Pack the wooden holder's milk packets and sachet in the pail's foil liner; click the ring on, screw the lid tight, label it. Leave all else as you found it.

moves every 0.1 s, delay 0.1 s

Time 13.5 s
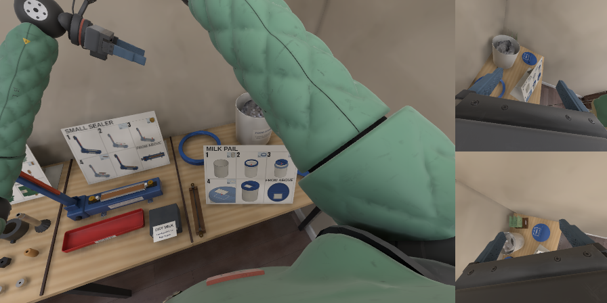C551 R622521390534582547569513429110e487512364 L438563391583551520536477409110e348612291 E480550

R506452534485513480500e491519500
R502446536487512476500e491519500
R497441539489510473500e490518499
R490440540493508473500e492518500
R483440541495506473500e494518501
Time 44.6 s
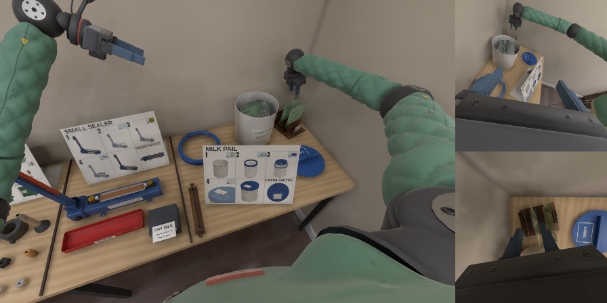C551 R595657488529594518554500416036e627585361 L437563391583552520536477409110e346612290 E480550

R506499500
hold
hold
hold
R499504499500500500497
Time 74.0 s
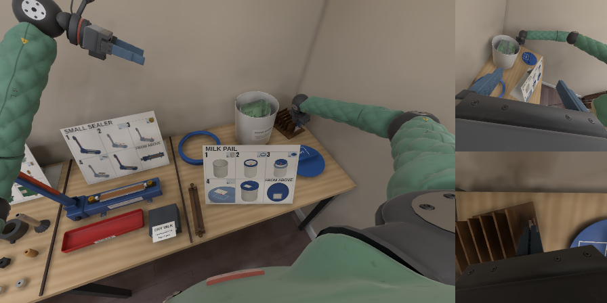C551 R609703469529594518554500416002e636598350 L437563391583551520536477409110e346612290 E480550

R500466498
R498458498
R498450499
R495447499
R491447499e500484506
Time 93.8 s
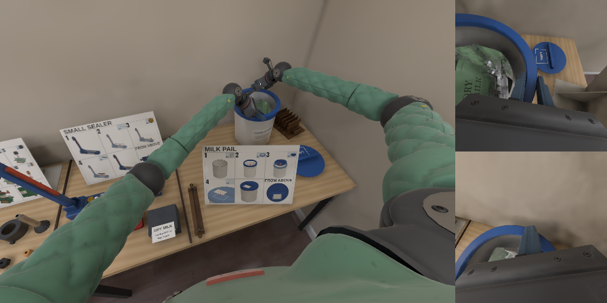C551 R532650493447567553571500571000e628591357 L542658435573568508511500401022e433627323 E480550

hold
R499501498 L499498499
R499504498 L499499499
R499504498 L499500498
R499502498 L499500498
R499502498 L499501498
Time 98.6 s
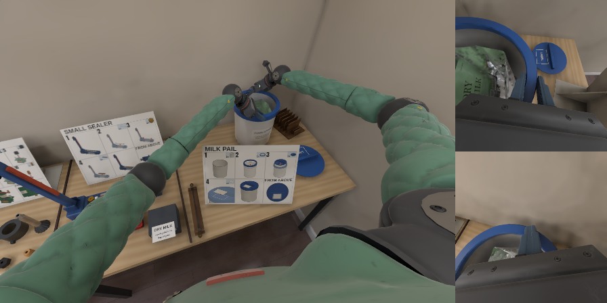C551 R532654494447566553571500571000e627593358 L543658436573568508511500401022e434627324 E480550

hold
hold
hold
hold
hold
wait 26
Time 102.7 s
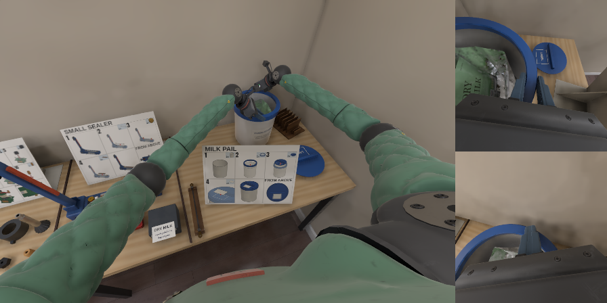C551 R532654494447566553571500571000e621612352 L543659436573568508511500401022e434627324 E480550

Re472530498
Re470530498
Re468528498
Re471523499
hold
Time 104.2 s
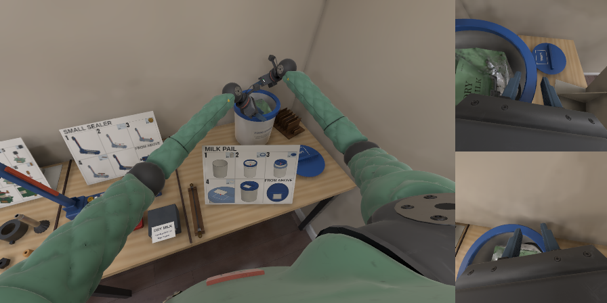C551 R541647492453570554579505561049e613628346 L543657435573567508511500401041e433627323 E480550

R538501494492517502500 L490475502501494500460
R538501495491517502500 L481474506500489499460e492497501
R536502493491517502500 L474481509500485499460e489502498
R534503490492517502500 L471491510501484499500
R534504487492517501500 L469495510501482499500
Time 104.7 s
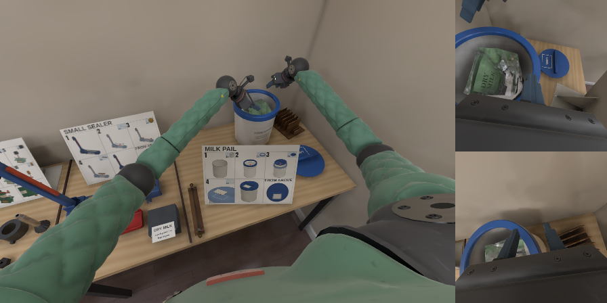C551 R561649490468577555593516532050e621626342 L534646439571567521528500404000e425627323 E480550

R531505485491517502500 L470495509501482499500
R529507483491517502500 L470496509501482499500
R526510480492516502500 L469497510500482499500
R524511478492517502500e501506493 L469497510500482499500
R522513475491517501500e500507493 L468497510501482499500
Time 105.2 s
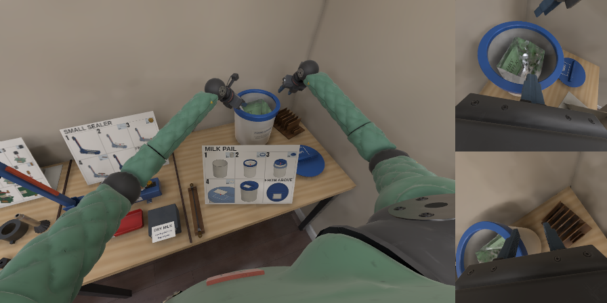C551 R577654481481584551597523499050e629626335 L518645445561566544559500419000e414632318 E480550

R519514473491517501500e501507492 L469498509501482499500
R518515471491517502500e502507491 L469498509501482500500
R516515469491516502500e502508490 L472498508501484500500
R515517467491517502500 L476498506501487499500
R513517468492517502500 L483498504500490499500
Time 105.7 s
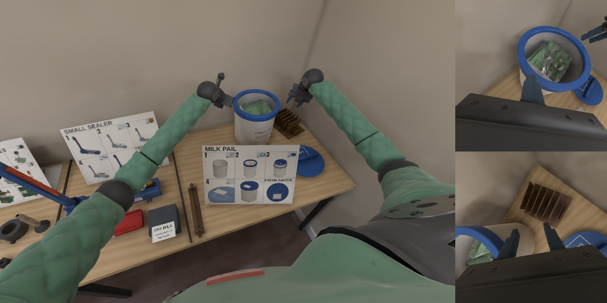C551 R587662467492591540591523465050e635629327 L502645451545564562581500441000e409636313 E480550

R514518467492517502500 L487498503500493500500
R513518466491516502500
R513518465491516502500
R513519463491516502500e499511486
R513519462491517502500e498513485
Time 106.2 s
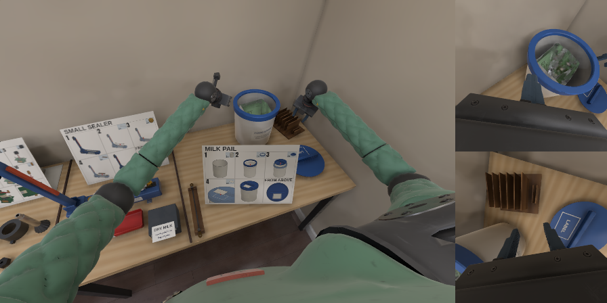C551 R595673449499596526574518435050e640633317 L498645452540564565585500448000e408638312 E480550

R512521461491517502500
R511522460491516501500
R512523457491517501500 L499498499
R512523456492517502500
R511521459492515502500e498514479
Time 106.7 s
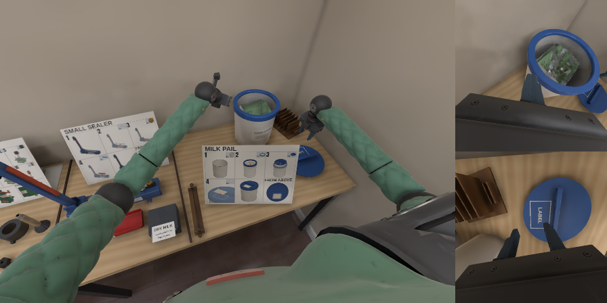C551 R602686428502599510548508413050e643638304 L497645452540564565585500448000e408638312 E480550

R508519463493513502500
R505514473495509501500
R504509482496506500500
R501503492
hold
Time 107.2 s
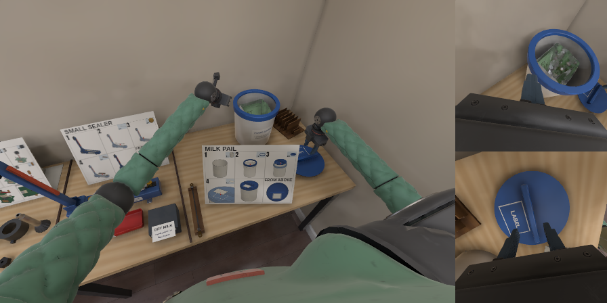C551 R605694413500600500531500405050e644643293 L497645453540564565585500448000e408637313 E480550

R500498498500500500500
hold
hold
hold
L499498498
L499498497
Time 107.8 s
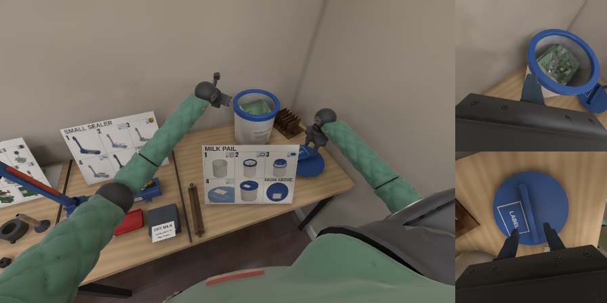C551 R605695413500600500531500405050e644643292 L497645453540564565585500448000e408637312 E480550

hold
hold
hold
R499506499500500500494
R500514499
R500521499
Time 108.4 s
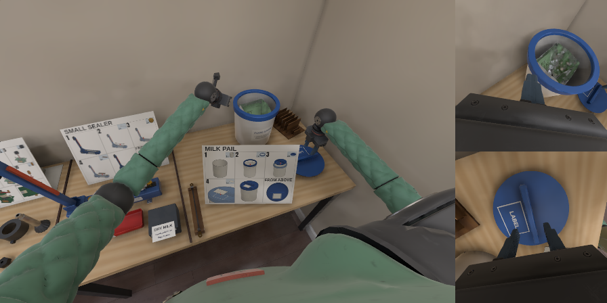C551 R605696413500600500531500405050e644643292 L497645452540564565585500448000e408638312 E480550

R500525499
R500526498501499500500e487511503
R500525498
R501520498
R500512499
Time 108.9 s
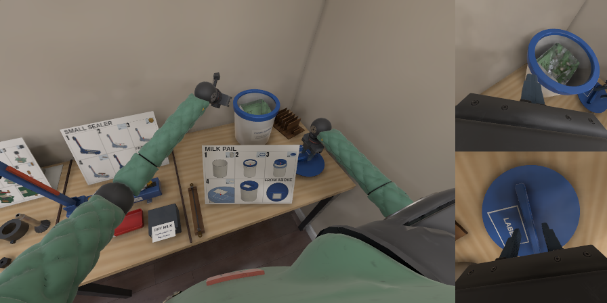C551 R606710413500600500532500405044e640647291 L497645452540564565585500448000e408638312 E480550

R500505499
hold
hold
R499498499500500500460
R500498499500500500460
R500498499500500500460
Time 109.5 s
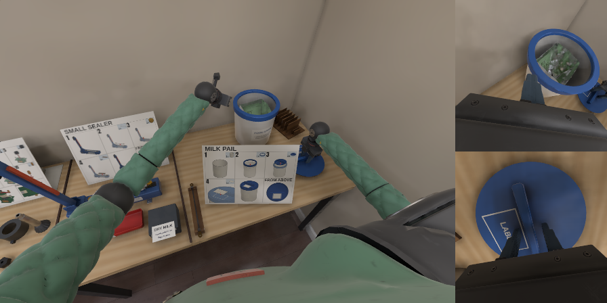C551 R606714413500600500532500405044e640648291 L497645452540564565585500448000e408638312 E480550

R500498499500500500460
R499498499500500500479
hold
hold
hold
R500491498
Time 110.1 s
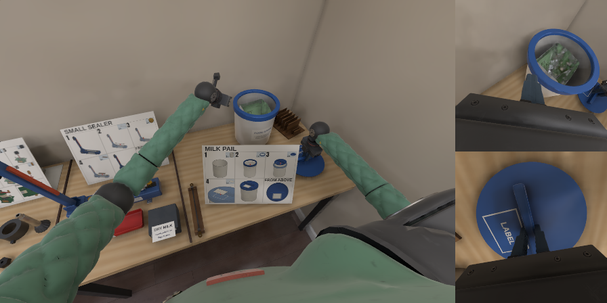C551 R606714413500600500532500405016e639648291 L497645452540564565585500448000e408638312 E480550

R500484498500499500500
R499476500500496500500
R499471501500492500500
R498465506500487500500
R497461511500484500500e505485522
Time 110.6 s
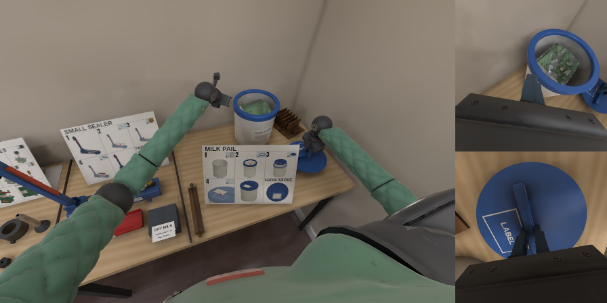C551 R606704414500600500541500409016e643644292 L497645452540564565585500448000e408638312 E480550

R497460514500482500500e503484525
R496461516500482500500
R496460518500482500500
R496462517500482500500
R496461517500482500500
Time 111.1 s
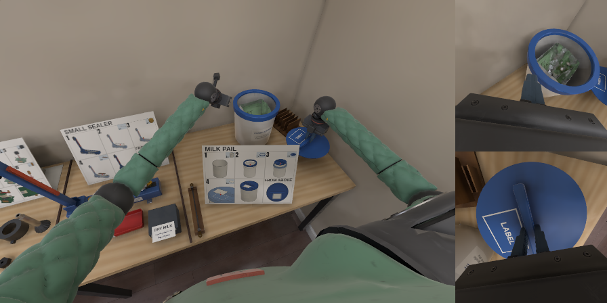C551 R604683423500600500569500427016e648634302 L497645452540564565585500448000e408638312 E480550

R496460517500481500500e496485528
R495460517500481500500
R496460517501482500500
R496460517501482500500
R496461517500482500500
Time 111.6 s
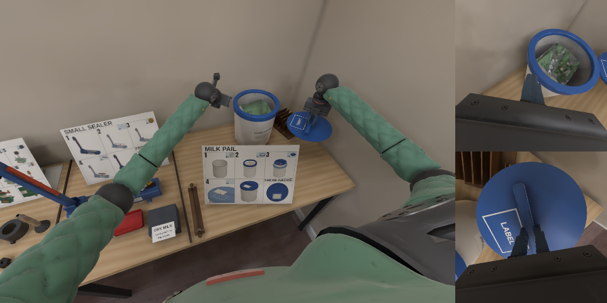C551 R602663433500600500590500456016e649623314 L497645452540564565585500448000e408638312 E480550

R494462517500482501500e488489529
R491463518500482500500e490483530
R485464519500482500500e491476533
R480467518500482500500
R472477516501482500500e478493531
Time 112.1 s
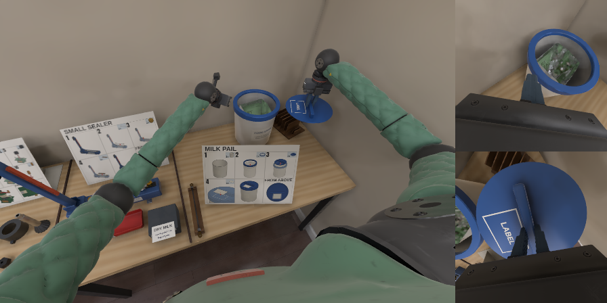C551 R597644444500600500599500489016e648611328 L497645452540564565585500448000e407638312 E480550

R466483516501482500500e478491531
R463490514500482500500e475495530
R461495512500481501500
R460498510500482501500
R460498509501482500500
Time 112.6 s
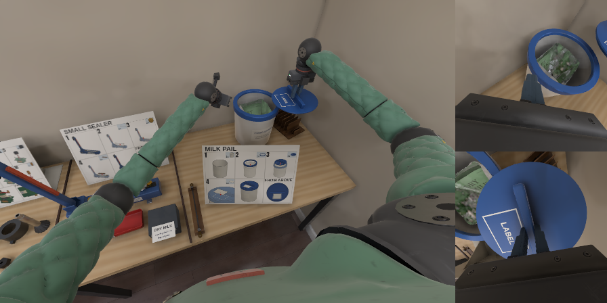C551 R578639452500600500597500524016e639607341 L497645452540564565585500448000e408638311 E480550

R459499510501482500500
R459499510500482500500
R459499510500481500500
R460499510501482500500
R462499509501482500500
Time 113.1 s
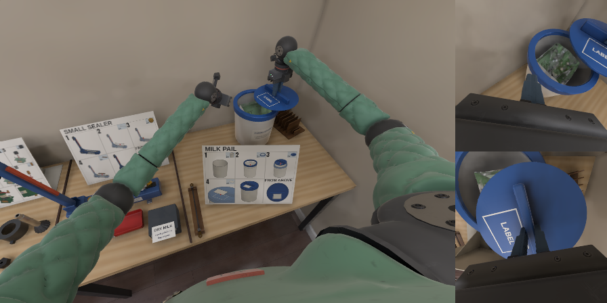C551 R556640458500600500583500556016e625609352 L498645452540564565585500448000e408638311 E480550

R462498509500481500500e462503522
R469498508500482500500
R474499506500483500500
R482498504500490500500
R488497501
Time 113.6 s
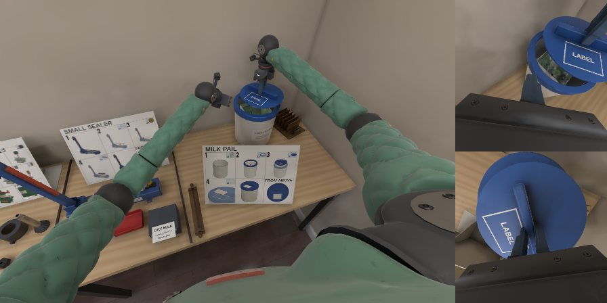C551 R540640463500600500560500580016e612609360 L498645451540564565585500448000e409638311 E480550

R493498499
hold
hold
hold
R498505498500499500500
R496512498
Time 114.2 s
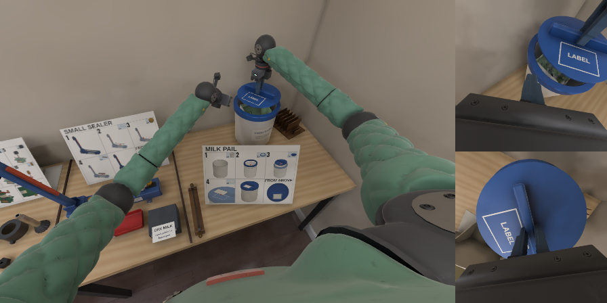C551 R537640464500600500560500580016e609609361 L498645451540564565585500448000e408638311 E480550

R496514498
R497512499
R499511498
R500509498
R500508498
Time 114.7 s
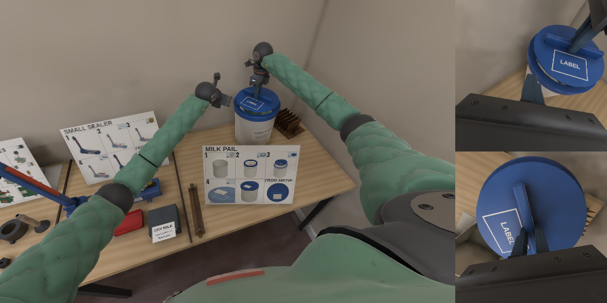C551 R536648464500600500559500580016e608611360 L498645451540564565585500448000e409638311 E480550

R499506498
R499503498
hold
hold
hold
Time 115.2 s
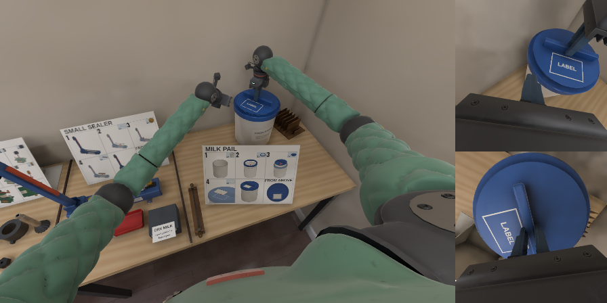C551 R536651464500600500559500581016e608612360 L498645452540564566585500448000e408638311 E480550

R499501498500513500500
R499502498500528500500e485511501
R499502498500539500500
R499502497500547500500
R498502497500551500500e481517498
